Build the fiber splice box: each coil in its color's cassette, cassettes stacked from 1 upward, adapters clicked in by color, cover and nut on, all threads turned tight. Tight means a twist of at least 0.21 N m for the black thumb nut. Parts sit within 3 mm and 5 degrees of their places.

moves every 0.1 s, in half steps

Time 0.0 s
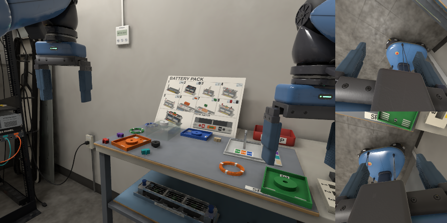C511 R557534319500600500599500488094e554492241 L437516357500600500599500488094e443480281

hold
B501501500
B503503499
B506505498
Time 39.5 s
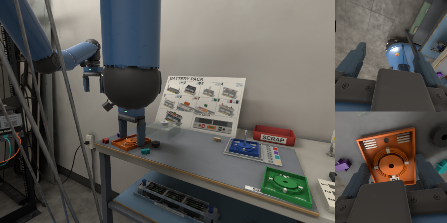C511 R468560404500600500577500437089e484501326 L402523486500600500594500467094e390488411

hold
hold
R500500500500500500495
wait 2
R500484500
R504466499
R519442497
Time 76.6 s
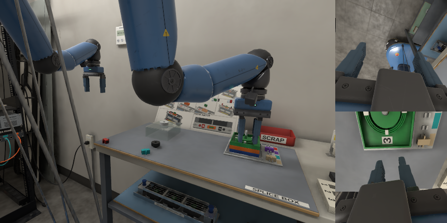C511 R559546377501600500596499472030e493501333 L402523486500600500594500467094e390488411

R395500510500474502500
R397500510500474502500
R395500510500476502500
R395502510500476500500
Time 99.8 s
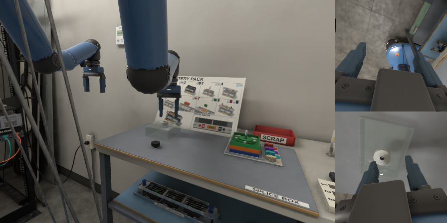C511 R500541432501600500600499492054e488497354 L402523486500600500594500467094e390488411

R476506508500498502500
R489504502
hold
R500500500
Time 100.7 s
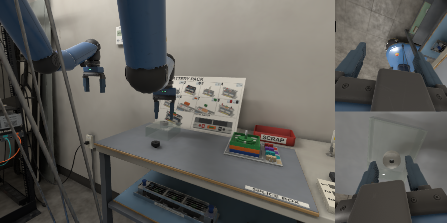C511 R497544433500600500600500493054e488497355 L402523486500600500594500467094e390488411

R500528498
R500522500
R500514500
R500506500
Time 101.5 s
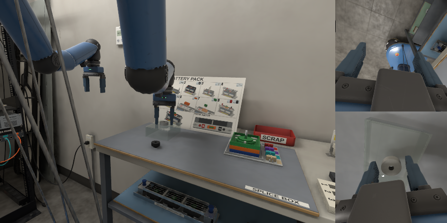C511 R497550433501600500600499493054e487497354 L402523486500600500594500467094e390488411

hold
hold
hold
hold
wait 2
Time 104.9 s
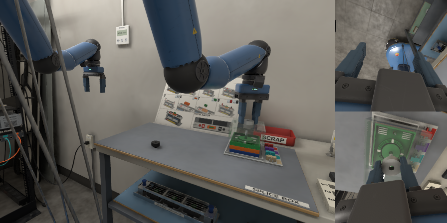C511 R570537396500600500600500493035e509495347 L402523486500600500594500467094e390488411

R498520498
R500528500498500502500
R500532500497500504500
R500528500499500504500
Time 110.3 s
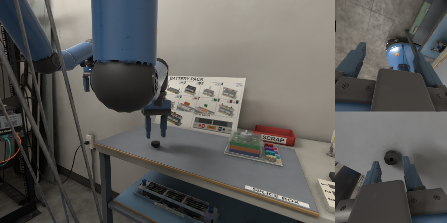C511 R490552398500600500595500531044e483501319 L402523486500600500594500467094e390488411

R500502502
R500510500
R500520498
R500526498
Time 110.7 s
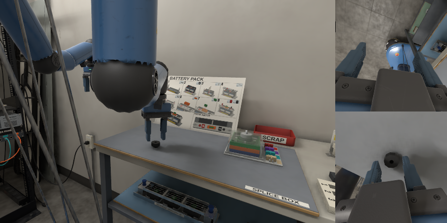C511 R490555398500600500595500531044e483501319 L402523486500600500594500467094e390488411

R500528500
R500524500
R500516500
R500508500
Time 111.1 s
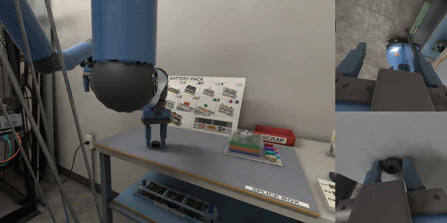C511 R490560398500600500595500531044e483501318 L402523486500600500594500467094e390488411

R500502500
hold
R500500500500500500475
hold
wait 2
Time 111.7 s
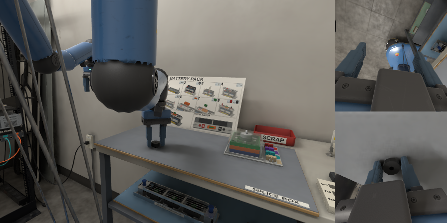C511 R490560398500600500595500531032e483501318 L402523486500600500594500467094e390488411

hold
hold
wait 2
R500482500
R504464499
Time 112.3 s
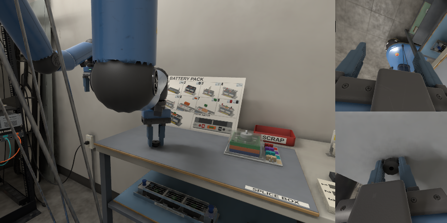C511 R490559398500600500595500531030e483501318 L402523486500600500594500467094e390488411

R518442499500490500500
R535426500500478500500
R557428500500464500500
R578444497498452498500
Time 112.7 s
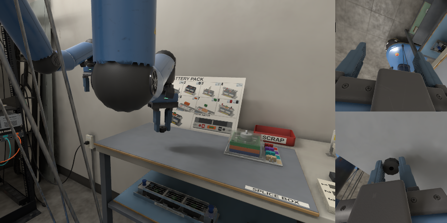C511 R498544398499600501589500546030e483501321 L402523486500600500594500467094e390488411

R592460498498446498500
R598474497498442498500
R600484497500438498500
R602490498500438500500
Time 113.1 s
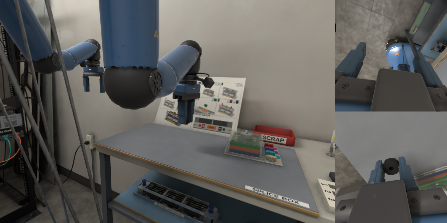C511 R519538398500600501560500580030e485501329 L402523486500600500594500467094e390488411

R602496496500438500500
R604500498500438498500
R604502498501436496500
R604502498498436498500
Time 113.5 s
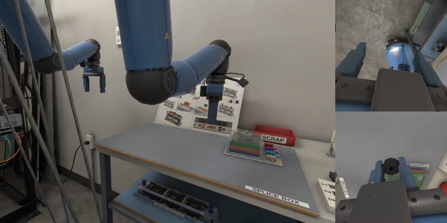C511 R542537397499600501517499599030e493500338 L402523486500600500594500467094e390488411

R602502498498438498500
R598504497500440498500
R586506497500448498500
R569506498500458500500
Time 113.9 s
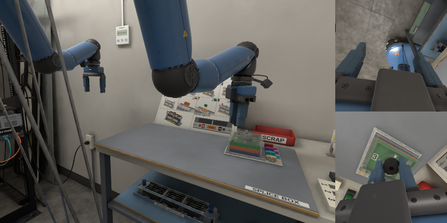C511 R563538396500600500473500596030e504497345 L402523486500600500594500467094e390488411

R547508500500470500500
R527508499500482498500
R510504500
R502500500
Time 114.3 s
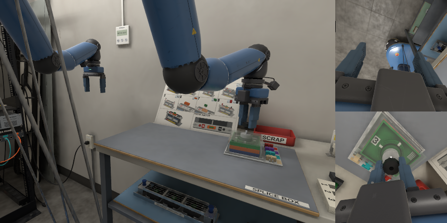C511 R570540396500600500458500591030e509496347 L402523486500600500594500467094e390488411

hold
hold
R500508498
R500514498
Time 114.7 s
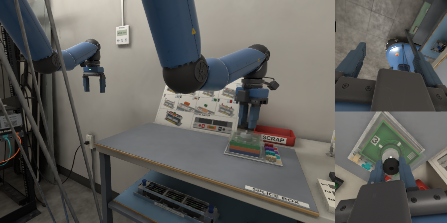C511 R570540396500600500458500591030e509496347 L402523486500600500594500467094e390488411

R500514500
R500514500
R498514500
R498510500
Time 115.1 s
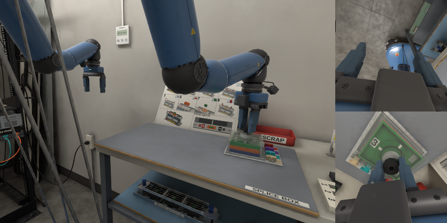C511 R570543396500600500458500591030e508496347 L402523486500600500594500467094e390488411

R500506500
hold
hold
R500506500500542500500
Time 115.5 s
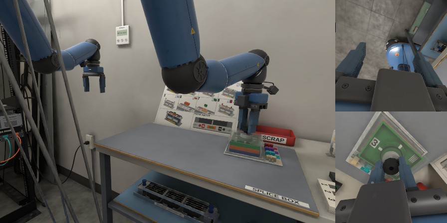C511 R570543396500600500458500591030e508496347 L402523486500600500594500467094e390488411

R500506500500586500500
R500506500500600500500
R500506500502600500500
R500506500502602500500
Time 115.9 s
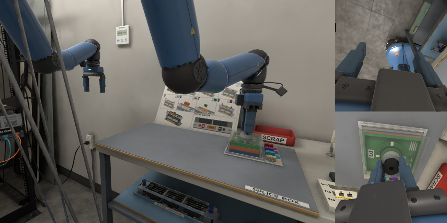C511 R570543396500600500526500597030e508496347 L402523486500600500594500467094e390488411

R500506500500602500500
R500506500500602500500
R500506500500602500500
R500506500500602500500
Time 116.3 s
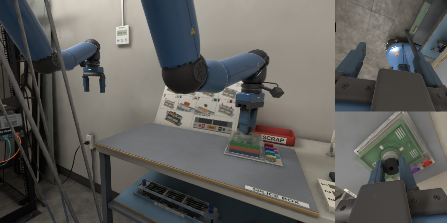C511 R570544396500600500586500551030e509496347 L402523486500600500594500467094e390488411

R500506500500602500500
R500506500500602500500
R500506500500602500500
R500506500500602500500
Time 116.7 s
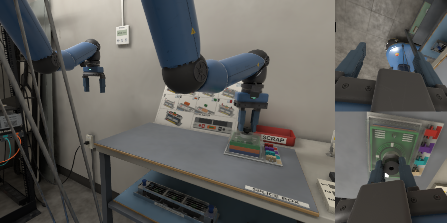C511 R570544396500600500597500476030e509496347 L402523486500600500594500467094e390488411

R500506500500602500500
R500506500500602500500
R500506500500602500500
R498506500500602500500
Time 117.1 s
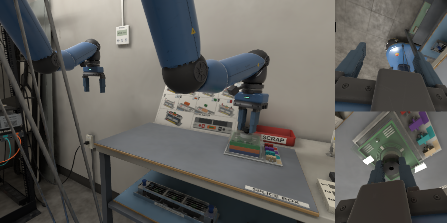C511 R570544396500600500552500415030e509496347 L402523486500600500594500467094e390488411

R498506500500602500500
R498506500500600500500
R498506500500602500500
R498506500500602500500
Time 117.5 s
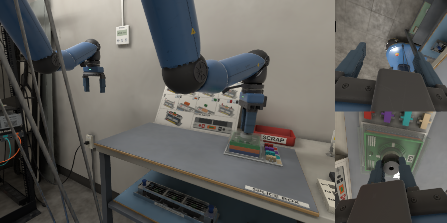C511 R570544396500600500478500402030e509496347 L402523486500600500594500467094e390488411

R498506500500602500500
R498506500500602500500
R500506500500602500500
R500506500500602500500
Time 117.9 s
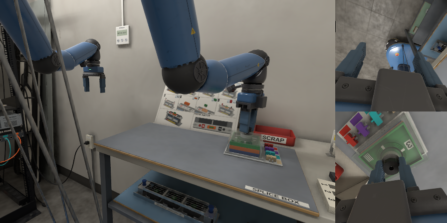C511 R570544396500600500416500445030e509496347 L402523486500600500594500467094e390488411

R500506500500602500500
R500506500500602500500
R500506500500602500500
R500506500500602500500
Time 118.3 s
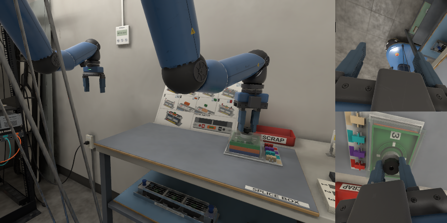C511 R570544396500600500402500519030e509496347 L402523486500600500594500467094e390488411

R500506500500594500500
R500506500500558500500
R500506500500522500500
hold
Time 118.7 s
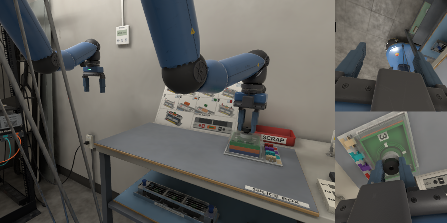C511 R570544396500600500420500560030e508496347 L402523486500600500594500467094e390488411

hold
R500506500500500500510
R500506500500500500507
hold
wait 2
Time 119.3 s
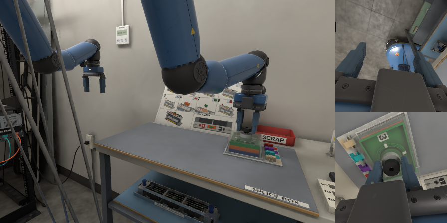C511 R570545396500600500420500561037e508496347 L402523486500600500594500467094e390488411

hold
R498498500500492500500
R498498500500454500500
R500498500500416500500
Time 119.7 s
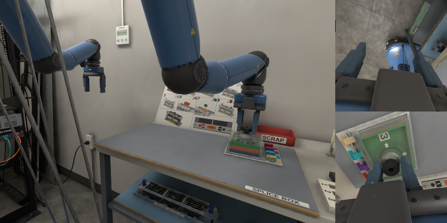C511 R570545396500600500412500548037e508496347 L402523486500600500594500467094e390488411

R500500500500400500500
R500500500500396500500
R500500500500394500500
R500498500500394500500
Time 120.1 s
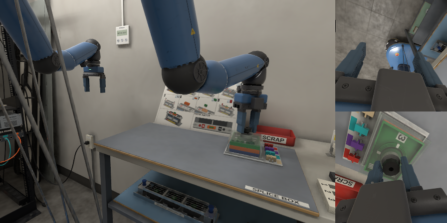C511 R570545396500600500404500471037e508496347 L402523486500600500594500467094e390488411

R500498498500394500500
R500498498500394500500
R500500500500396500500
R500500500500396500500
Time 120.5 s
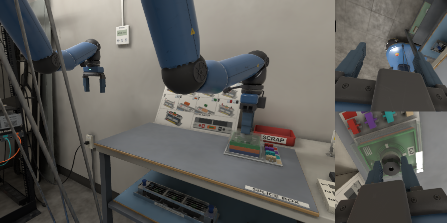C511 R570544396500600500455500411037e508496347 L402523486500600500594500467094e390488411

R500498500500394500500
R500498500500394500500
R500500500500396500500
R500500500500394500500
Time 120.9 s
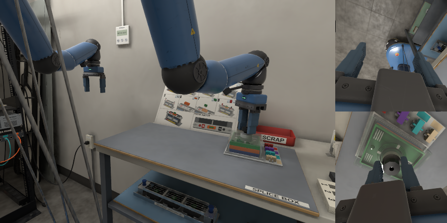C511 R570544396500600500533500406037e508496347 L402523486500600500594500467094e390488411

R500498500500394500500
R500498498500396500500
R500498498500396500500
R498500500500394500500
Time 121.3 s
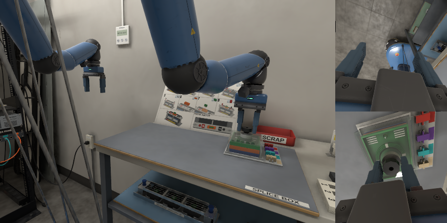C511 R570544396500600500591500459037e508496346 L402523486500600500594500467094e390488411

R500500500500394500500
R500500500500394500500
R500498500500394498500
R500498500500396498500
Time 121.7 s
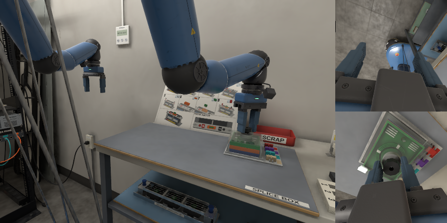C511 R570544396500600500592500539037e508496346 L402523486500600500594500467094e390488411

R500498500500396500500
R500498500500394500500
R500500500500394500500
R500500500500402500500
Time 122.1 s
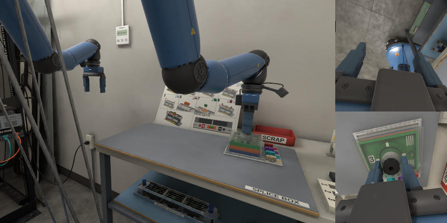C511 R570544396500600500536500593037e508496347 L402523486500600500594500467094e390488411

R500500500500440500500
R498500498500480500500
hold
R500498500500500500482
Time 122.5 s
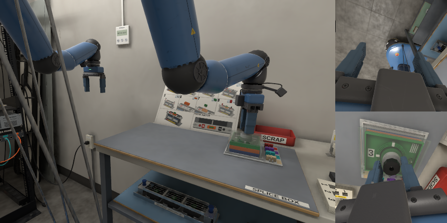C511 R570544396500600500509500600037e508496347 L402523486500600500594500467094e390488411

hold
hold
hold
R500500500500508498500
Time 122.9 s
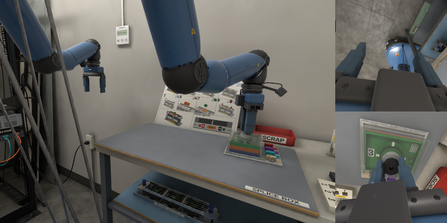C511 R570544396500600500509500600029e509496347 L402523486500600500594500467094e390488411

R500502500500546498500
R500502500500586500500
R500502500500602500500
R500504500500604500500
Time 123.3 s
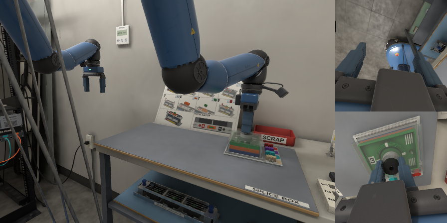C511 R570544396500600500560500580029e508496347 L402523486500600500594500467094e390488411

R500504500500604500500
R500504500500606500500
R500506500500606500500
R500506500500606500500
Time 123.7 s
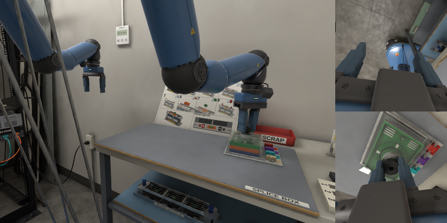C511 R570544396500600500599500512029e508496347 L402523486500600500594500467094e390488411

R500506500500606500500
R500506500500606500500
R500506500500606500500
R498506500500604500500
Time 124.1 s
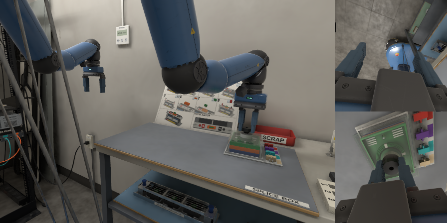C511 R570544396500600500577500436029e508496347 L402523486500600500594500467094e390488411

R498506500500604500500
R498506500500606500500
R498506500500606500500
R498506500500606500500
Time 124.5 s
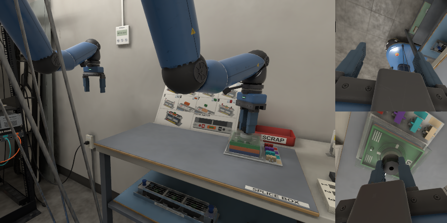C511 R570544396500600500507500400029e508496347 L402523486500600500594500467094e390488411

R498506500500606500500
R498506500500604500500
R498506500500604500500
R498506500500606500500
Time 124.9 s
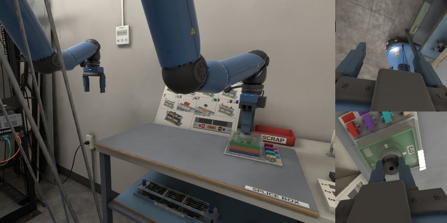C511 R570544396500600500433500426029e508496347 L402523486500600500594500467094e390488411

R498506500500606500500
R500506500500606500500
R500506500500606500500
R500506500500606500500
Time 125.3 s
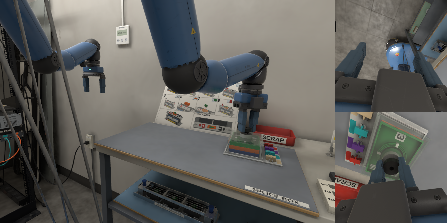C511 R570544396500600500400500498029e509496347 L402523486500600500594500467094e390488411

R500506500500606500500
R500506500500598500500
R500506500500560500500
R500506500500520500500
